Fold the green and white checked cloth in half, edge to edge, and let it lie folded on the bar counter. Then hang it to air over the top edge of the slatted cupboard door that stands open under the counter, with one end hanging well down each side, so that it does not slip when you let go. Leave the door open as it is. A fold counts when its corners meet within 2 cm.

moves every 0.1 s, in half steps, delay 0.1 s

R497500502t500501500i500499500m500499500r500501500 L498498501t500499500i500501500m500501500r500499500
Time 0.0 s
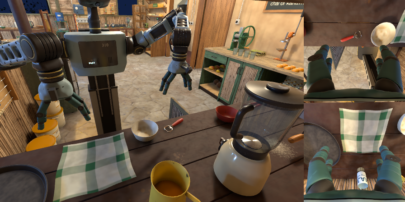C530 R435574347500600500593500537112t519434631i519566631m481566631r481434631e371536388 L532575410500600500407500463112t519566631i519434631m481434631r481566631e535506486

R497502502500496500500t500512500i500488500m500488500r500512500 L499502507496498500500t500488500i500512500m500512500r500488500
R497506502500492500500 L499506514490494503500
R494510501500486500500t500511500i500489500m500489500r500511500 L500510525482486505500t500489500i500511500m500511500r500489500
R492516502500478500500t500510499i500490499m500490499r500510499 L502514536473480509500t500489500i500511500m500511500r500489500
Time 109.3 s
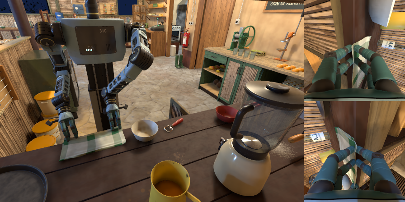C530 R408632386547552429480585549000t518495632i519507632m481509629r481498631e356581493 L457632405531553421520415451000t519505632i519490632m481493632r481506632e490547436

hold
hold
hold
hold
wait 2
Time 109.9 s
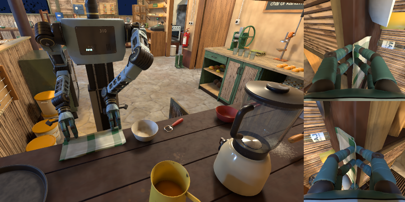C530 R408632386547552429480585549000t518495632i519507632m481509629r481498631e356581493 L457632405531553421520415451000t519505632i519490632m481493632r481506632e490548436

hold
hold
hold
hold
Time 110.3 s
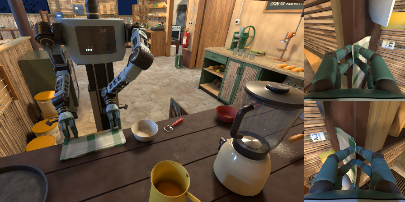C530 R408632386547552429480585549000t518495632i519507632m481509629r481498631e356581493 L457632405531553421520415451000t519505632i519490632m481493632r481506632e490548436

hold
hold
hold
hold
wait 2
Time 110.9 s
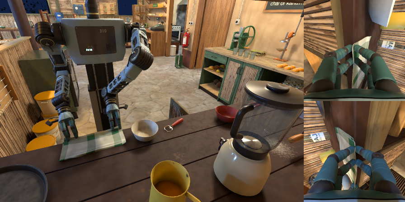C530 R408632386547552429480585549000t518495632i519507631m481509629r481498631e356581493 L457632405531553421520415451000t519505632i519490632m481493632r481506632e490548436

hold
hold
hold
hold
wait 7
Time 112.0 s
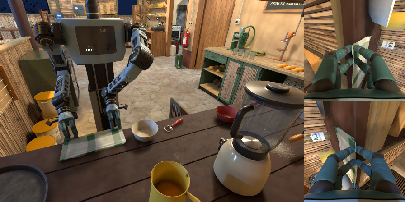C530 R408632386547552429480585549000t518495632i519507632m481509629r481498631e356581493 L457632405531553421520415451000t519505632i519490632m481493632r481506632e490548436

hold
hold
hold
hold
Rt501532477
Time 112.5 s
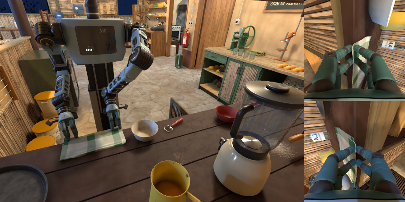C530 R408632386547552429480585549000t518495632i519507632m481509629r481497631e356581493 L457632405531553421520415451000t519505632i519490632m481493632r481506632e490548436

hold
hold
hold
hold
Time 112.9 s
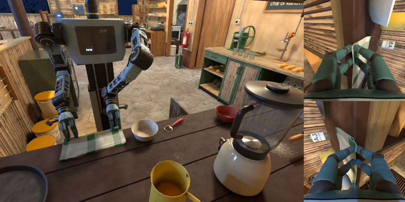C530 R408632386547552429480585549000t518495632i519507632m481509629r481497631e356581493 L457632405531553421520415451000t519505632i519490632m481493632r481506632e490548436

hold
hold
hold
hold
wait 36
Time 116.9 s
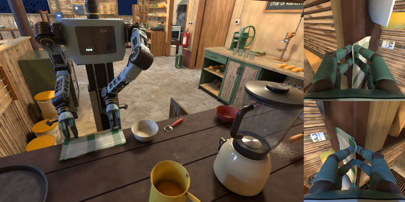C530 R408632386547552429480585549000t518495632i519507632m481509629r481497631e356581493 L457632405531553421520415451000t519505632i519490632m481493632r481506632e490548436

hold
hold
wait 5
R500488500497500499500 L502490499
R503474496e514498508 L503476496e502478492
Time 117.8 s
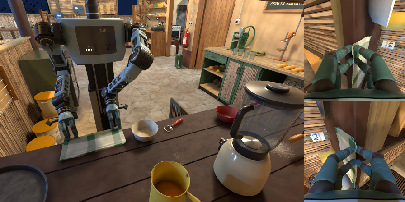C530 R408632386547552429480585549000t518495632i519507632m481509629r481497631e356581493 L457632405531553421520415451000t519505632i519490632m481493632r481506632e491547436

R504456491496500497500e526498513 L505456493
R507440484494500497500t501529480i500460468m500467476r500535470e531500510 L507440487
R513428474492500498500t500528482i500462471m500468479r500533473 L513426474t500468477
R515420462491500496500t500526483i500464474m500470481r500532475 L517420461
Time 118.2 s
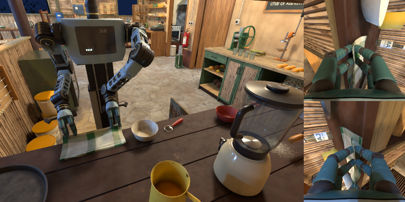C530 R409625384547550428481586547000t518495632i519507632m481509629r481497631e360581495 L458625404531553421520415451000t519505632i519491632m481494631r481507632e493540434

R521418447491500496500t500523487i500469480m500476487r500526482 L521416444
R524420436491500496500t500525484i500465476m500472483r500530477 L524418433
R529428424491500496500t500522487i500469480m500476486r500526481 L529428422
R533440415t500525484i500465476m500472482r500530477 L534440414e527438508
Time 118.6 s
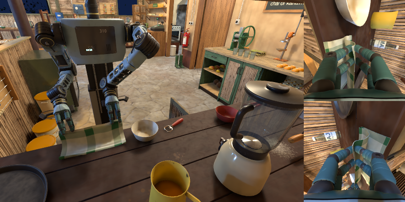C530 R411613376548546426482588543000t518495632i519507632m481510629r481497631e365584491 L461613396531553421520415451000t519505632i519491632m481494631r481507632e498531434

R536458409t500521489i500472484m500479489r500523485e550540410 L539458409
R537476410497500499500t501520490i500473485m500480490r500522486 L539474409m500541464
R530500423t501523487i500469480m500477487r500527482 L534498421
R522518442t501526484i500465476m500473483r500531478 L526518440
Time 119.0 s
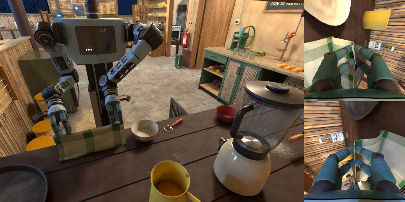C530 R418605359549543424483590540000t518495632i519508632m481509629r481496631e374592473 L467605379531553421520415451000t519505632i519491632m481494631r481507632e503523435

R505534484t501528481i500462471m500469479r500534473 L508534482e490524494
R489542525503502501500t501530478i500459466m500466475r500537468 L490542524i500544462e483530494
R475544558t501533476i500456462m500463471r500540463 L476544559
R469542575505500502500 L469544575
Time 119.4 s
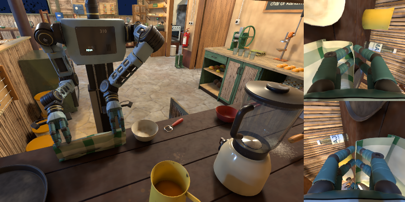C530 R419610355549543424483590541000t518495632i519507632m481508629r481496631e374592472 L468610375531553421520415451000t519505632i519491632m481495630r481507633e501525435

R468546578506500503500 L469548579
R471550574506500503500 L471552574
R473554566506500503500 L474554568
R474554560507500505500 L477554561e469548499
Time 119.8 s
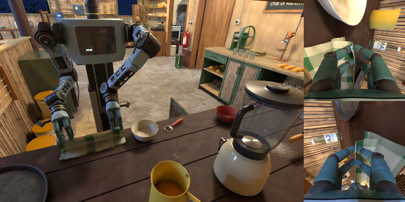C530 R414619369548547426482588544000t518495632i519507632m481508629r481496631e367588485 L463619389531553421520415451000t519505631i519491632m481495630r481507633e497535434

R478548551508500502500t500531478i500459466m500466475r500538467 L481548552
R482540542508500502500t500526483i500464474m500472482r500533475 L482540542
R489528529t501529480i500461469m500468478r500536470 L488528532
R492518518504500503500t501531477i500458464m500465473r500539465 L493518520
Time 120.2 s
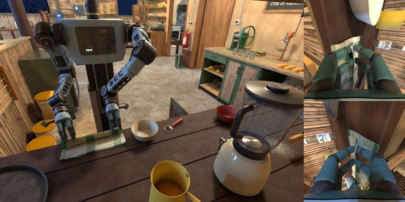C530 R410627377547551428481586548000t518495632i519507632m481508629r481496631e363585490 L460627397531553421520415451000t519505631i519492632m481495630r481507633e493542435

Rt501533476i500457462m500464471r500540463
R498504505t501528480i500461470m500469478r500535471
Rt501523486i500468479m500476486r500529480
Rt501518490i500475486m500484492r500521487
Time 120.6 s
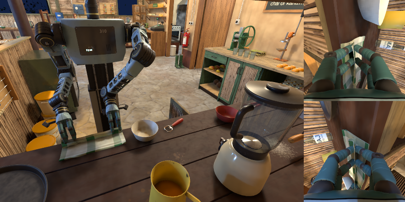C530 R410629379547552429480585549000t518495632i519507632m481508629r481496631e363585490 L459629398531553421520415451000t519505631i519492632m481495630r481507633e493543435

R499498503
Ri500475486
hold
hold
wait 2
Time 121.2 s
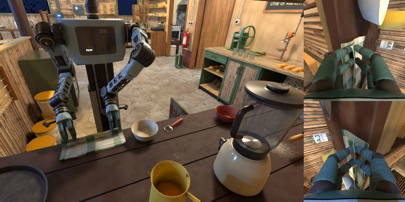C530 R410629379547552429480585549000t518495632i519508632m481509629r481496631e363585490 L459629398531553421520415451000t519505631i519492632m481495630r481507633e493543435

Ri500474485m500482491r500522486
Ri500475486m500483492
Rr500521487
hold
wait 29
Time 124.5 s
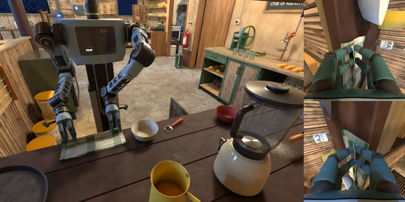C530 R410629379547552429480585549000t518495632i519508632m481509629r481496631e363585490 L459629398531553421520415451000t519505631i519492632m481495630r481507633e493543435

hold
hold
hold
hold
hold
hold
hold
hold
hold
hold
hold
hold
hold
hold
hold
hold
hold
hold
hold
hold
hold
hold
hold
hold
hold
Rt500519489i500473484m500481490r500523485
Rt500518491i500475486m500483492r500521487
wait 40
Rt500519489i500472483m500481490r500524485
hold
Rt500517490i500474485m500483491r500521486
hold
Rr500521487
hold
hold
hold
hold
hold
hold
hold
hold
hold
hold
Rt500519490i500472484m500481490r500524485
Ri500474485m500482491r500522486
Rt500518491m500483492r500521487
hold
Rt500519489i500472483m500481490r500524485
Rt500517491i500474486m500483492r500522487
hold
hold
hold
hold
Ri500474485
Rt500519489i500472483m500481490r500524485
Rt500518490i500473485m500482491r500523486
Rt500520488i500470481m500479488r500526483
Rt500522487i500468480m500477487r500528481
Rt500520488i500470481m500479488r500526483
Rt500517491i500474486m500483492r500522487
Rt500519490i500472484m500481490r500524485
hold
R501492502r500523485 L501494502
R500478500500498500500t500517491i500474486m500483492r500522487 L501478502
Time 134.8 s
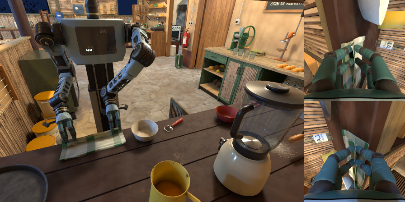C530 R410629379547552429480585549000t518496632i519508632m481508629r481496631e363585490 L459629398531553421520415451000t519505631i519492632m481495630r481507633e493543435

R501458497 L502458499
R501436497501496497500i500474485 L503436496
R504424491501496497500t500518490i500473484m500482491r500523486 L506424490
R509418479501494497500t500521487i500468480m500477487r500527481 L512420480
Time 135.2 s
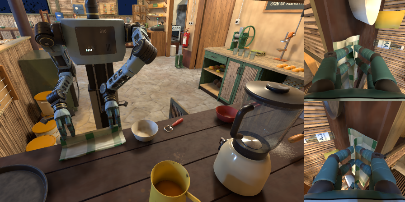C530 R410621378548552430480585549000t518496632i519508632m481508629r481496631e364585491 L459622398531553421520415450000t519505631i519492632m481495630r481507633e495539434

R515420462501494497500t500524485i500464475m500473483r500531477 L518422462e523434501
R523428443t501527482i500461470m500470479r500535472 L524430445
R529440429501496497500t500530479i500458466m500467475r500537468 L530442430
R535456419501496497500i500458465m500466475r500538467 L535456420
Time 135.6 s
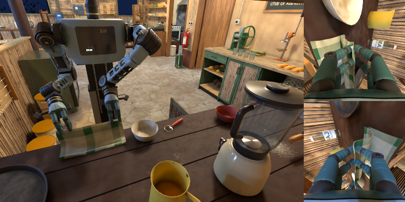C530 R413608369551552432480585549000t518496632i519508632m481508629r481496631e368590481 L463608389531553421520416450000t519505631i519492632m481495630r481507633e501526435

R536472413t500525484i500464474m500473483r500532476 L537472415
R539488409t500527482i500461471m500470480r500534473 L538488412e512486505
R537504410t500529479i500458466m500467476r500537468 L538506412e503500501
R537520410t500532476i500456461m500464471r500540463 L539522414e496516497
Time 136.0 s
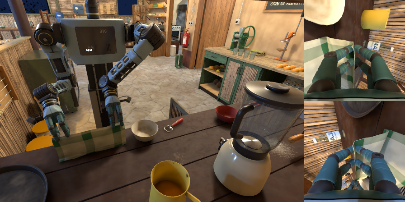C530 R419605354553551433480585549000t518496632i519508632m481508629r481496631e373594464 L469605374532553421520415451000t519505631i519492631m481494631r481507633e503523436

R535536416e518504442 L536536418e491530496
R531550425e518500430 L533550429
R526560440m500465472 L527558441
R518566458 L519564460
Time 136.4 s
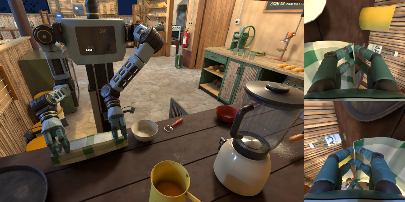C530 R425612340553551433480585549000t518496632i519508632m481507628r481496631e376594451 L474613361532553422520415451000t519505631i519492631m481494631r481507633e501529435

R510568476 L511564475
R502564495 L503560494
R495556512 L497552511
R487538530 L490536531
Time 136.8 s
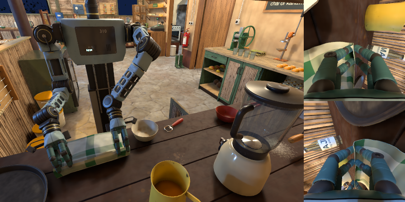C530 R426623338553551433480585549000t518496632i519508632m481507628r481496631e375594449 L475623358531553421520415451000t519505631i519492631m481494631r481507633e498538435

R481522548t501528480i500460468m500469478r500537469 L481522548e493512499
R474510563498502501500t501523486i500466477m500476486r500531478 L475510562
R471506574t501520489i500470482m500481490r500526483 L470506572
R469504579498502501500t500523486i500467478m500476486r500530479 L470504577
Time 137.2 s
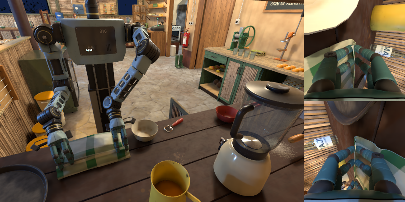C530 R423626345552551432480585549000t518496632i519508632m481508628r481496631e373594455 L472626365531553421520415451000t519505631i519492631m481494631r481507633e498539435

R468502582500502500500t500526483i500463473m500472482r500533474 L469504579
R468502582501504502500t501528481i500460468m500469478r500536470 L469504579e496506500
R468502582t501530478i500457463m500465473r500539465 L469502579e493508499
R467502580498504501500t501532476i500456461m500464471r500540463 L468502578e487508498
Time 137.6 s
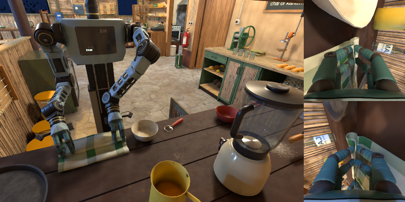C530 R418626359551552431480585549000t518496632i519508632m481508629r481496631e369593468 L467626378531553421520415451000t519505631i519492631m481494631r481507633e499539435

R468504578 L467504576
R470506572498504501500m500465472 L470504570
R475508565 L475506562
R479508556499504503500 L479508556
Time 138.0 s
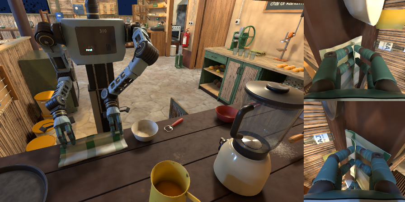C530 R412627371549552430481585549000t518496632i519508632m481507628r481496631e365589482 L462627391531553421520415451000t519505631i519492631m481494631r481507633e497541435

R483508547 L483508547
R486506533t500531478i500457464m500466474r500539465 L488508532
R491504521t500528480i500460468m500469478r500537469 L491506521e487504498
Rt501523486i500466477m500476486r500530478 Le490504499
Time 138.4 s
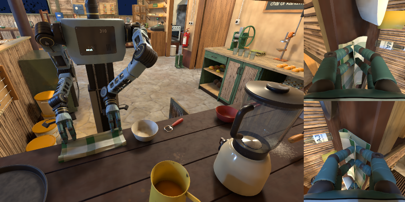C530 R410629379547552429480585549000t518496632i519508632m481507628r481496631e362585490 L459629398531553421520415451000t519505631i519492631m481494631r481507633e495544436

Rt501518490i500474485m500484492r500522486 L498500505
Rt501517491
Ri500474485m500484492r500521487
hold
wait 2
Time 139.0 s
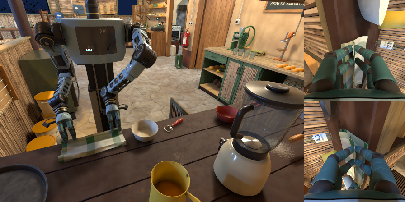C530 R409629379547552429480585549000t518496632i519508632m481509629r481496631e362585490 L459629398531553421520415451000t519505631i519492631m481494631r481507633e494544436

hold
hold
hold
hold
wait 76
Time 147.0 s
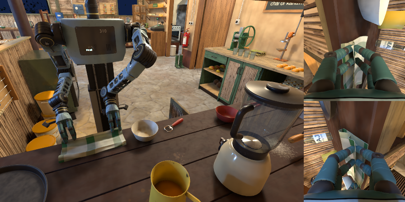C530 R409629379547552429480585549000t518496632i519508632m481509629r481496631e362585490 L459629398531553421520415451000t519505631i519492631m481494631r481507633e494544436

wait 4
Rm500482491r500522487
Rm500483491r500521487
hold
R501500502
hold
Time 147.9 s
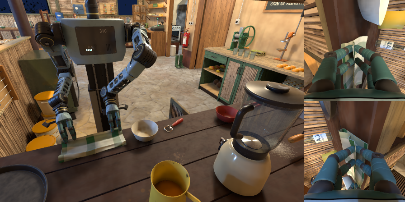C530 R409629379547552429480585549000t518496632i519508632m481509629r481497631e362585490 L459629398531553421520415451000t519505631i519492631m481494631r481507633e494544436

Rt501518490i500473484m500481490r500522486
Ri500474485m500483491r500521487
hold
Rt501519489i500471483m500479489r500524485
Rt501518490i500473484m500481490r500521487
Ri500474485m500482491r500520487
hold
Rt501519490i500472484m500480490r500522486
Rt500517491i500474486m500482492r500520488
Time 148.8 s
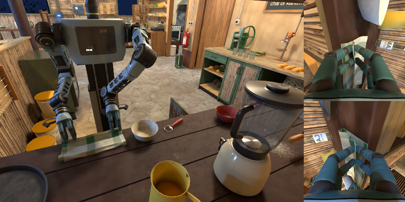C530 R409629379547552429480585549000t518496632i519508632m481509629r481497630e362585490 L459629398531553421520415451000t519505631i519492631m481494631r481507633e494544436

hold
Ri500474485
Rt501519489i500472483m500480489r500523485
Rt501517490i500474485m500482491r500521487
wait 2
Rt500518491
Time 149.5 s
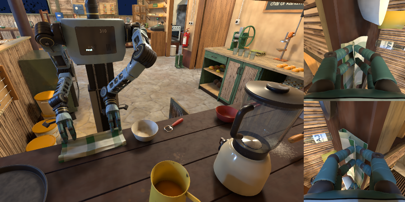C530 R409629379547552429480585549000t518496632i519508632m481510629r481497631e362585490 L459629398531553421520415451000t519505631i519492631m481494631r481507633e494544436

hold
hold
hold
Rt501518490i500472484m500480490r500522486
Rt501517490i500474485m500482490r500521487
hold
hold
Rm500482491
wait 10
Ri500474485
Ri500474486
Rr500520488
hold
hold
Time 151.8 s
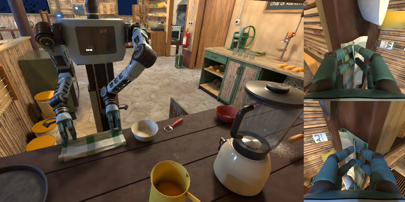C530 R410629379547552429480585549000t518495632i519508632m481510629r481497631e362585490 L459629398531553421520415451000t519505631i519492631m481494631r481507633e494544436

Rt500519490i500473484m500481490r500522486
Rt500518491i500474486m500482491r500521487
hold
hold
hold
hold
hold
hold
hold
Rt500518490i500473484m500480490r500522486
Rt500517490i500474485m500482491r500521487
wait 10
R500496500t501515492i500477487m500484492r500518489 L501496502t500472480i500541467m500539468r500458464
R500494500t501503497i500490494m500494497r500505496 L502494499t500487490i500524484m500522485r500475482
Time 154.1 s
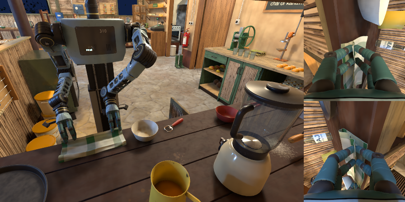C530 R410629379547552429480585549000t518496632i519508632m481510629r481497631e362585490 L459629398531553421520415451000t519505631i519492631m481494631r481507633e494544436

R500492500t501488499i500507498m500507501r500488500 L502492499t500508498i500498497m500495498r500503496
R499490503t500482500i500514499m500513502r500481501 L501492502t500517500i500485500m500483501r500516499
R498490508t500481500i500517500m500515502r500480501 L498492508t500518501i500482500m500481501r500518499
R495490516t500489500i500512500m500510501r500487500 L495492516i500485501m500483501
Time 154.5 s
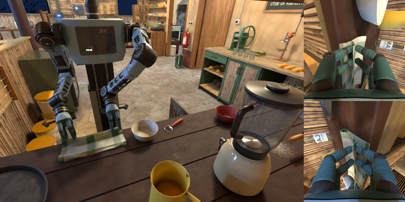C530 R409628379547552429480585549009t519487631i519512630m481514630r481489631e363585490 L459628398531553421520415451005t519511630i519490629m481491629r481510630e495544435

R491492525t500496500i500506500m500504500r500495500 L490492526t500505500i500494500m500493500r500507500
R486494533i500504501 L486492536r500501500
R484492541t500501500i500503501 L482492542t500499500
R482492545 L482490545
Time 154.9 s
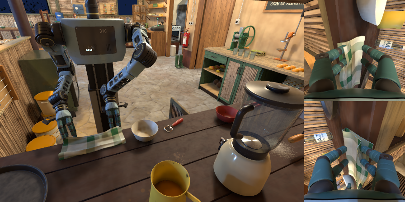C530 R408626383547552429480585549031t518476631i519523631m481523631r481477631e360581495 L458626402531553421520415451031t519524631i519477631m481476631r481524631e494544436

R482488542i500499500 L484490541
R486490536i500499500 L486490536
R492492523 L492492523
hold
